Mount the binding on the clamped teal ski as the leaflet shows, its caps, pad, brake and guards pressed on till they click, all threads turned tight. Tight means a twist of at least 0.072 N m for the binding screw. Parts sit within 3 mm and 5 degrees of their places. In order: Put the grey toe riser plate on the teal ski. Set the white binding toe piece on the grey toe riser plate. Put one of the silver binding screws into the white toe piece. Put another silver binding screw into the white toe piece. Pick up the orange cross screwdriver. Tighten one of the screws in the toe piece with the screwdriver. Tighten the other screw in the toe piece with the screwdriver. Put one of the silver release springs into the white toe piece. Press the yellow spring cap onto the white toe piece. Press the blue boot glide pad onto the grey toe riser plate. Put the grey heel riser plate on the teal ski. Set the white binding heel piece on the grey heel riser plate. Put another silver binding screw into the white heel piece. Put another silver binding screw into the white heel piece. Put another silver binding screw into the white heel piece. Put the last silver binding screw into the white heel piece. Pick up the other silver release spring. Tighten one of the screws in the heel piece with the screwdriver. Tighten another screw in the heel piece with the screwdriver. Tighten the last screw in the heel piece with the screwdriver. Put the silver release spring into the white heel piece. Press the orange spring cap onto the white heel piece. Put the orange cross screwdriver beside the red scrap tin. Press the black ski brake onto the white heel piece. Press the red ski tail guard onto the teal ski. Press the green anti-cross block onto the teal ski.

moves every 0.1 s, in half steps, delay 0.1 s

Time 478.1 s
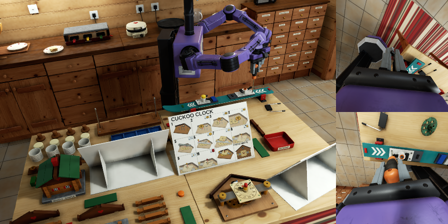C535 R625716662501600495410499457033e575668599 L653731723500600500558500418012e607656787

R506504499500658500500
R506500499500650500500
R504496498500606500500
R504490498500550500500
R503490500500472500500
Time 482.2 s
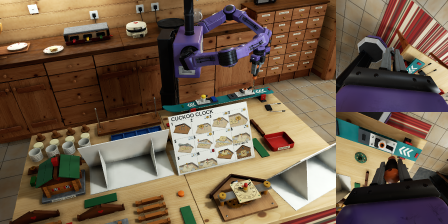C535 R626716662498600504579499561033e572660599 L653731723500600500558500418012e607656787

R503508500502654501500
R503508500500654500500
R503508500500654500500
R503508500500654500500
R503508500500654500500e494512491
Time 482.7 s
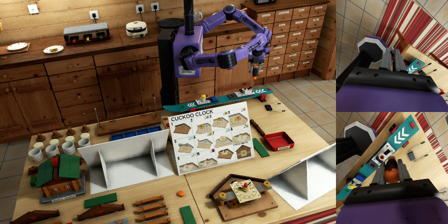C535 R625716662503600504586499449033e571663597 L653731723500600500558500418012e607656787

R504508501500654500500
R504508501500654500500
R504508501500654500500
R504508501500654500500
R504508501500654500500
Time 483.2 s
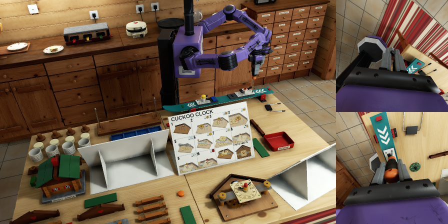C535 R625716662505600499505499400033e572665597 L653731723500600500558500418012e607656787

R504508501500648500500
R504504498500480500500
hold
hold
hold
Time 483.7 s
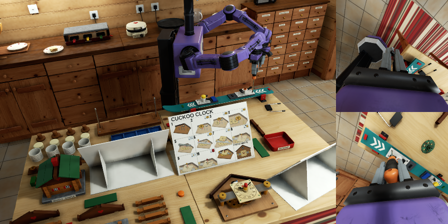C535 R625716662504600497456499410033e573665598 L653731723500600500558500418012e607656787

hold
hold
R504506501498522499500
R503508500498542499500
R503508500498542499500
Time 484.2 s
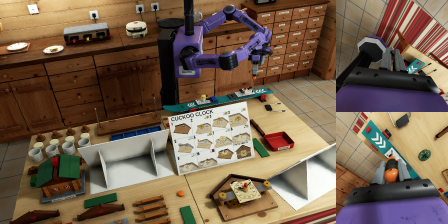C535 R625716662504600498468499405033e573665598 L653731723500600500558500418012e607656787

hold
hold
hold
hold
R504504498500496500500
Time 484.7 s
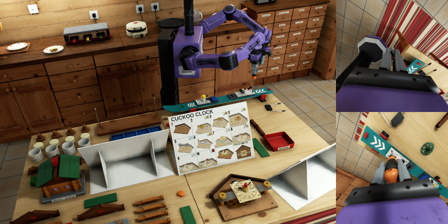C535 R625716662504600497453499412033e573665598 L653731723500600500558500418012e607656787

R504500498500488500500
R504488498499488502500
R504476495 L500504493500504500500
R498458476 L483504470500520500500
R491446453502498501500 L460506440500540500500
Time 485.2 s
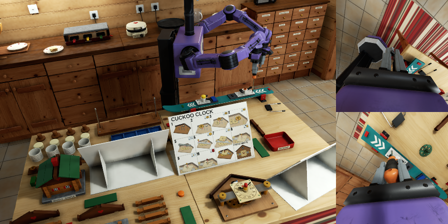C535 R625714661504600496458498409033e573664598 L653731723500600500557500418012e607656787

R484436428503500502500 L442508411500558500500
R481430413 L432510394500568500500e508498456
R480424407502500504500 L428510386500574500500e511502446
R480422407502500504500 L426512386499574502500e510506440
R480422410502500504500 L426512386499576502500e509506432
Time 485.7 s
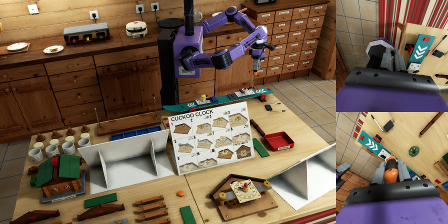C535 R622700646503600498458499409033e563659592 L640732704501600501517501401012e609657779

R480424410502500504500 L424512385499576502500e505508426
R482432418502500504500 L425510383500576500500e503512420
R486444432 L425512383500576500500
R493464457 L424512385500576500500
R498482479 L426514389497574500500
